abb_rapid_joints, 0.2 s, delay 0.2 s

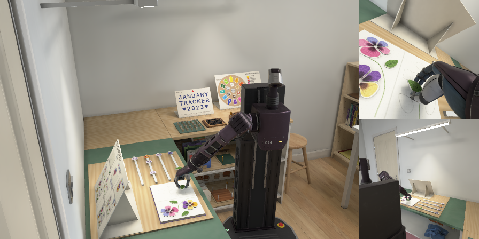R joints 117 13 125 125 -24 -20 -86, 255 -515 857, 6 -4 -100, -21 -98 2, 22, tips 13 21 104, 20 55 105, 5 56 105, -8 34 53, -18 33 48. Torso joints 593. Base. Camera 1665 -636 1819, -92 8 -39, 9 100 -3
MoveAbsJ [117.1,13.0,124.8,125.0,-24.3,-20.2,-85.7], vmax, fine, tool0;
g_MoveTo 22.1;
Set_thumb [13.2,20.7,104.5];
Set_index [20.0,55.2,105.2];
Set_middle [5.3,55.6,105.4];
Set_ring [-7.9,34.2,52.7];
Set_little [-17.8,33.1,47.5];
Set_torso [593.3];
Set_base [0.0,0.0,0.0];

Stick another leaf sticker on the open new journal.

MoveAbsJ [114.2,9.0,129.6,126.2,-17.5,-13.5,-78.9], vmax, fine, tool0;
g_MoveTo 7.2;
Set_thumb [13.2,24.9,103.7];
Set_index [19.8,53.1,104.8];
Set_middle [5.2,54.0,104.8];
Set_ring [-8.0,34.3,52.7];
Set_little [-17.6,33.1,47.4];
Set_base [0.1,0.0,0.0];
